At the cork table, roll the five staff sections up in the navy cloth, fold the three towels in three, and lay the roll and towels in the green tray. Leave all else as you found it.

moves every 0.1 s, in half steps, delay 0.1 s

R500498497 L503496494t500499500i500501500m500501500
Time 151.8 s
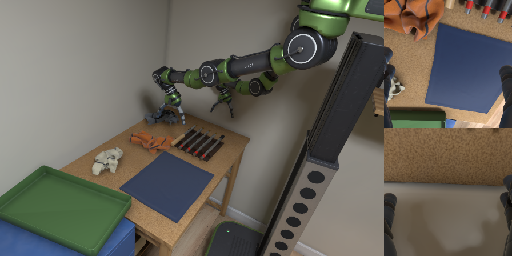C531 R577700635500600500408500539126t500425646i512574647m488574647e609621573 L492671548500600500592500461126t500575645i512426647m488426647e532584497

L500498492503500500500t500491500i500509500m500509500
L491498486504502501500t500488500i500512500m500512500
R503498497 L474502475510504501500t500489500i500511500m500511500
L455506461514506503500t500489500i500511500m500511500
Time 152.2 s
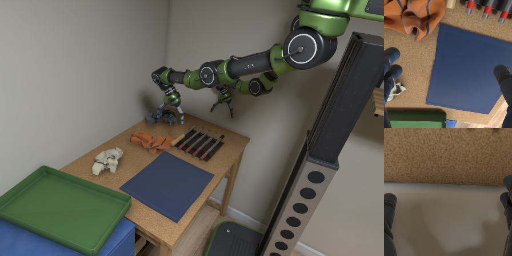C531 R577700635500600500408500539126t500425646i512574647m488574647e609621573 L490671547500600502592501460109t500564646i512438647m488438647e532585495

L438510447521506504500t500499500i500501500m500501500
L428512434527508504500t500492501i500506501m500506501
L423510424530510507500t500497500i500503500m500503500
L422508417528512508500
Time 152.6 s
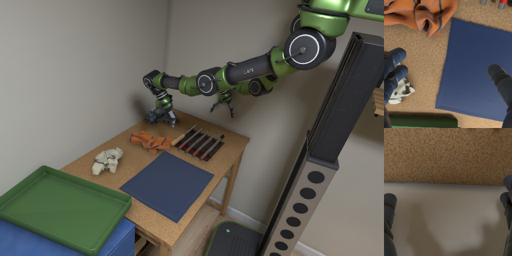C531 R577700635500600500408500539126t500425646i512574647m488574647e609621573 L480673539498599514590507457097t500557646i512443647m488443647e530590488

L426506413527512510500t500498499i500503499m500503499
L430504408527512510500t500493500i500505500m500505500
L439502403526512511500t500480499i500514500m500514500
L449500398524514513500t500495500i500504500m500504500
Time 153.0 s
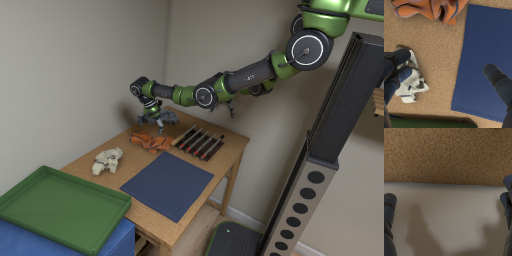C531 R577700635500600500408500539126t500425646i512574647m488574647e609621573 L466675525495595530586519453086t500551646i512448647m488448647e527597476

L456498394523514514500t500506500i500496500m500496500
L458498391521514515500
L461496391520514514500
L464496391518514515500
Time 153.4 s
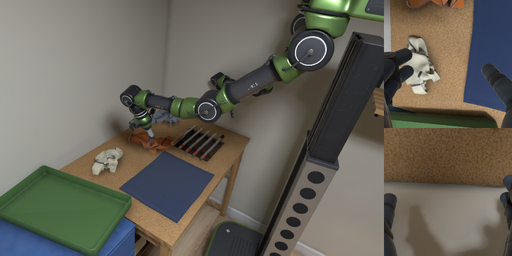C531 R577700635500600500408500539126t500425646i512574647m488574647e609621573 L458674508491589544580533450087t500552646i512448647m488448647e529604463

L471494390516514515500
L481494386514516517500
L490490385514516517500
L498490385511516517500
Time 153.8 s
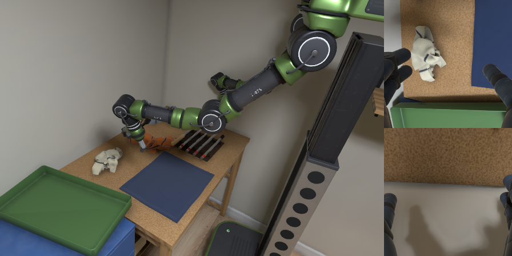C531 R577700635500600500408500539126t500425646i512574647m488574647e609621573 L453673489488584553572545447089t500553646i512447647m488447647e531609452

L505490387511514517500
R501498499 L511490387509516517500
L518490388507516518500
L523490388506516517500
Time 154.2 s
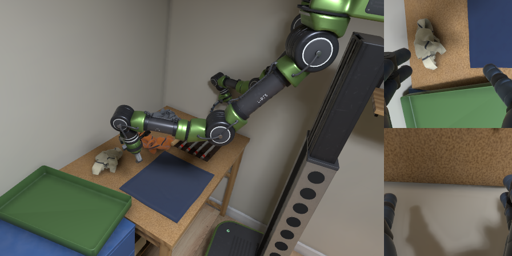C531 R577700635500600500408500539126t500425646i512574647m488574647e609621573 L453672470485578560561555444089t500553646i512447647m488447647e536614442

L531490390506516517500
L535488391503516517500
L540488394501516516500
L546488397500516517500
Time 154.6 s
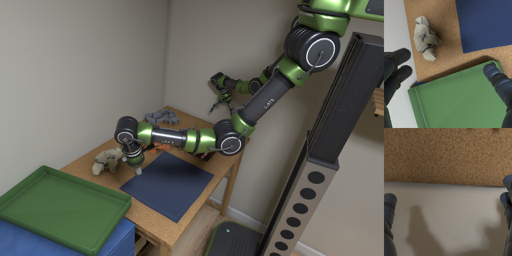C531 R577700635500600500408500539126t500425646i512574647m488574647e609621573 L458670451483575564550563440089t500553646i512447647m488447647e544619435

L552488399499516516500
L558488402497516514500
L562488406496516513500
L565488409496516513500
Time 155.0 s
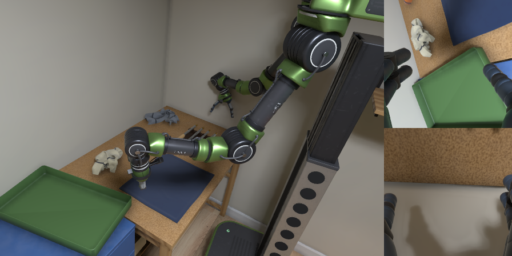C531 R577700635500600500408500539126t500425646i512574647m488574647e609621573 L468668432482574565536567435089t500553646i512447647m488447647e554623429

L570488412496516513500
L573488415493518513500
L577486419492518511500
L580486422492516511500
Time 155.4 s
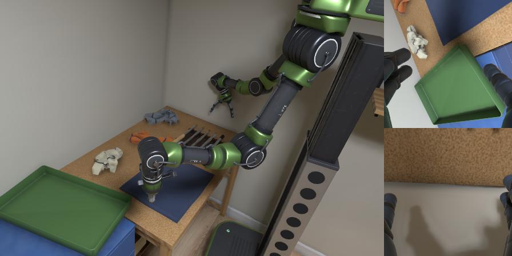C531 R577700635500600500408500539126t500425646i512574647m488574647e609621573 L478666419483574565526567430089t500553646i512447647m488447647e561625427

L584486426492516509500
L589486430490516507500
L590484435489516506500
L593486437489516506500
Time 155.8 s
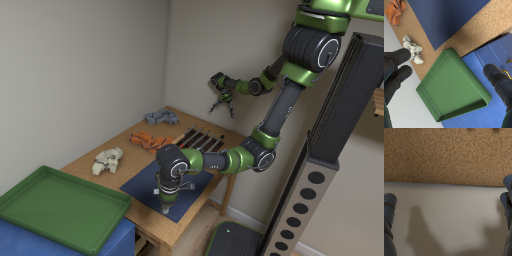C531 R577700635500600500408500539126t500425646i512574647m488574647e609621574 L494663404485577562514564424089t500553646i512447647m488447647e572628428

L594486442489516506500
L597484444487516504500
L600482450486516503500
L603482456484516501500
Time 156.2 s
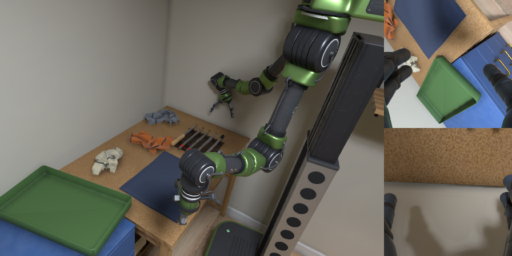C531 R577700635500600500408500539126t500425646i512574647m488574647e609621574 L509661396488580558506559419089t500553646i512447647m488447647e578629429

L597482461486516500500
L589482467487514499500
L572486476490512499500
L552490481493508499500
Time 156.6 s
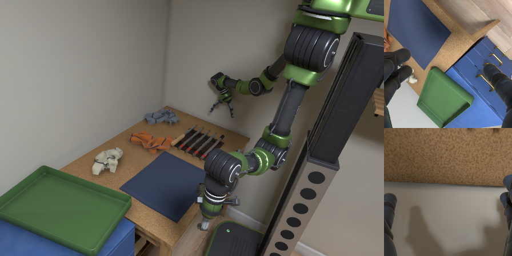C531 R577700635500600500408500539126t500425646i512574647m488574647e609621574 L526658388492585552498552414089t500553646i512447647m488447647e585630435

L531494489
hold
R501498499 L507500499500502500500
hold
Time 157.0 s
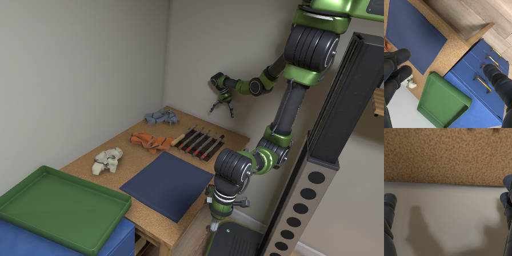C531 R577700635500600500408500539126t500425646i512574647m488574647e609621574 L530657387494586550496550414089t500553646i512447647m488447647e586630436

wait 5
L503498497
hold
hold
hold
B501501500
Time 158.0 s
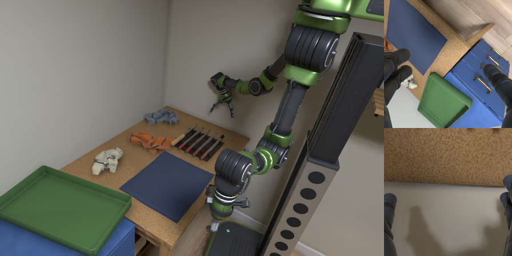C531 R577700635500600500408500539126t500425646i512574647m488574647e609621574 L530657387494586550496550414089t500553646i512447647m488447647e587630436

B507504500
B518511500
B531519500
B541525500
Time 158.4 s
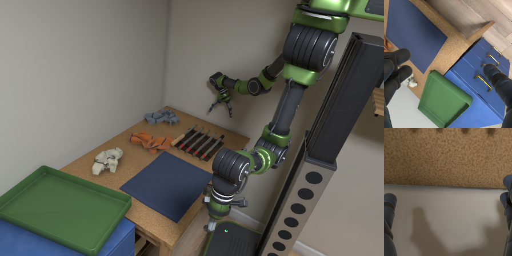C531 R573700634499600500408500539126t500425646i512574647m488574647e605621573 L526656386493586550495550414089t500553646i512447647m488447647e583630435

L484508496 B548529500
B552532500
B552533500
B549530500
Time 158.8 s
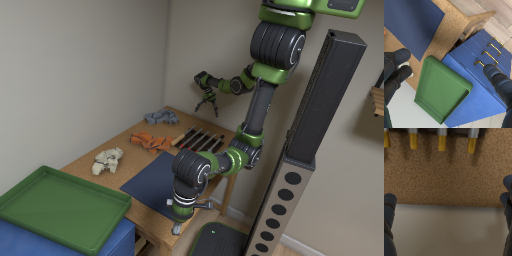C531 R547700630500600500408500539126t500425646i512574647m488574647e582621570 L500657382494586550496550414089t500553646i512447647m488447647e560630432

B543526500
B534521500
B523514500
B511507500
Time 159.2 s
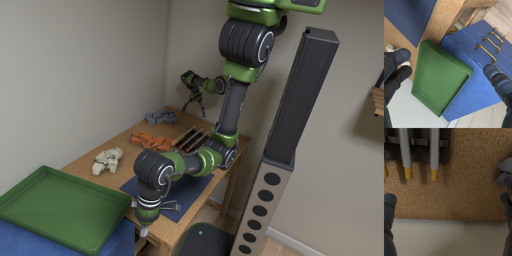C531 R527700627501600500408500539126t500425646i512574647m488574647e561621566 L480658379494586551496550414089t500553646i512447647m488447647e539630428

hold
hold
hold
hold
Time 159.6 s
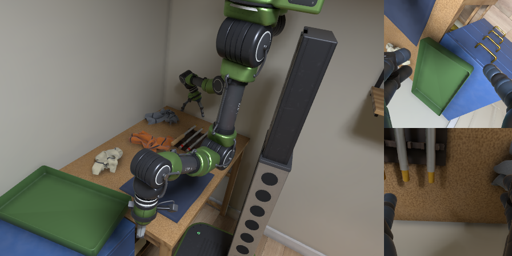C531 R527700627500600500408500539126t500425646i512574647m488574647e558621565 L480657379494586550495550414089t500553646i512447647m488447647e536630428

hold
hold
hold
hold
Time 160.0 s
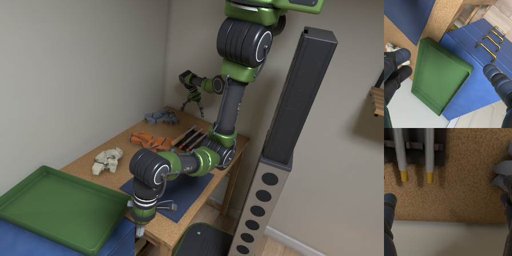C531 R525700627500600500408500539126t500425646i512574647m488574647e557621566 L479657379494586550496550414089t500553646i512447647m488447647e535630428

hold
hold
hold
hold
